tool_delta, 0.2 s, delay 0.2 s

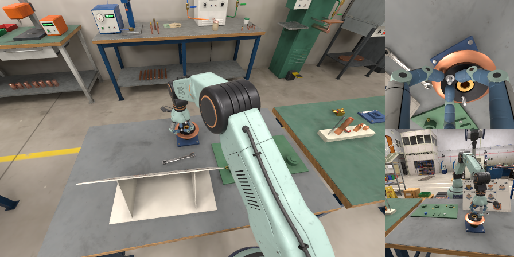R -58 607 560, 0 100 0, 77 0 64, 22, tips 0 -19 132, 16 10 132, -17 9 132. Base. Camera 1551, 0 73 69, 100 0 0

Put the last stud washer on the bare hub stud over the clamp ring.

R484514466496507504501t500500500i500500500m500500500 B500500500
